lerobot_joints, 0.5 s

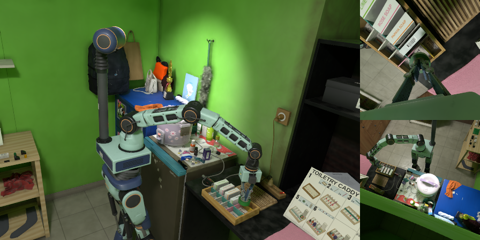R joints 57 63 9 57 -10 60 -108, 425 -521 42, -1 0 -100, 86 -51 -1, 10. Torso joints 442. Base. Camera -550 -1229 920, 55 75 -38, 82 -56 8
{"j1.pos": 56.9, "j2.pos": 63.3, "j3.pos": 8.9, "j4.pos": 57.4, "j5.pos": -9.6, "j6.pos": 60.2, "j7.pos": -107.6, "grip.pos": 8, "t1.pos": 441.6, "forward.pos": 0.0, "left.pos": 0.0, "turn_left.pos": 0.0}

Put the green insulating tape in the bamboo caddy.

{"j1.pos": 56.9, "j2.pos": 65.6, "j3.pos": 8.7, "j4.pos": 56.9, "j5.pos": -9.8, "j6.pos": 58.1, "j7.pos": -107.5, "grip.pos": 8, "t1.pos": 441.6, "forward.pos": 0.0, "left.pos": -0.1, "turn_left.pos": 0.0}
